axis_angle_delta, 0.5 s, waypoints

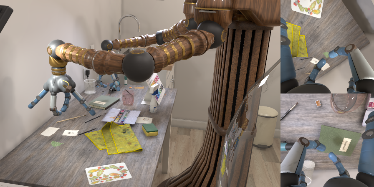R 623 -424 101, -2 3 -100, 81 58 0, 21, tips 0 -21 163, 146 0 158, 0 20 163, -146 0 157. L 723 337 220, 0 0 -100, 17 99 0, 20, tips 0 20 163, 146 0 157, 0 -20 163, -146 0 157. Base. Camera 342 1567 749, 3 -95 -33, -100 -4 3

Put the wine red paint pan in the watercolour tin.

right position: 0.2 -10.5 -3.4; rotation: -0.60 -0.77 0.22 0.5; gripper: 2.1; thumb: 0.0 0.0 0.0; index: 0.0 0.0 0.0; middle: 0.0 0.0 0.0; ring: 0.0 0.0 0.0
left position: 0.0 -0.1 0.0; thumb: 0.0 0.0 0.0; middle: 0.0 0.0 0.0; ring: 0.1 0.0 0.0
base: 0.0 0.0 0.0
